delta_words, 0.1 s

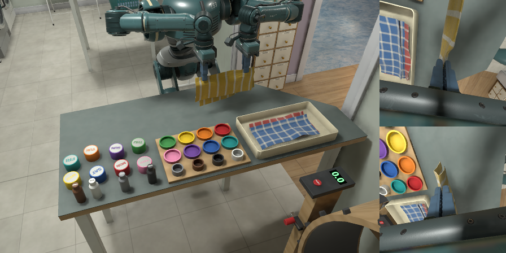R 40 637 987, 1 100 -9, -29 9 95, 2. L 205 638 1039, 3 100 -7, -28 7 96, 3. Base. Camera 822, -2 67 74, 100 2 0

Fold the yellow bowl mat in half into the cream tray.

R right 0 tipaway 0 close 2 L right 0 tipaway 0 close 2 B500500538
